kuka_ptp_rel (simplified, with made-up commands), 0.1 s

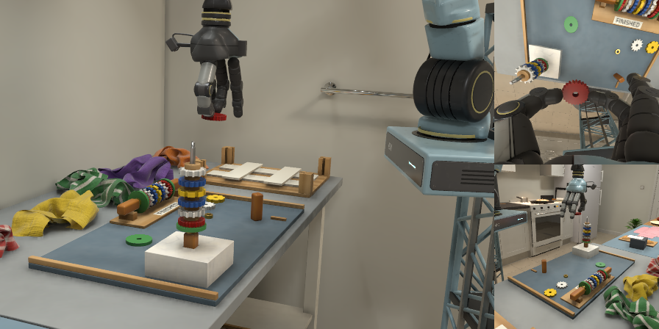R joints -41 15 -35 117 11 50 102, 585 96 1084, 0 0 -100, -20 -98 0, 42, tips 0 -35 157, 30 97 176, 0 30 160, -30 96 176. Torso joints 508. Camera 495 1294 1243, 1 -98 -22, -100 -2 4

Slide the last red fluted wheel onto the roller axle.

PTP_REL {A1 -1.21, A2 0.90, A3 0.77, A4 -1.21, A5 0.34, A6 0.33, A7 1.93}
GRIP(26.6)
